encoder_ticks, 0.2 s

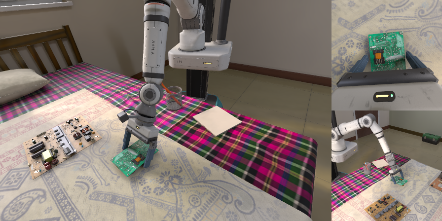R joints -1 61 93 -106 11 -56, 733 -30 24, 48 -18 -86, -34 -94 0, 110. Torso joints 317. Camera 994 228 455, -73 -35 -59, -37 92 -8
2037,2738,3108,847,2175,1408,110,317

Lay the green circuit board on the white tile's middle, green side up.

2037,2740,3106,846,2175,1410,92,317
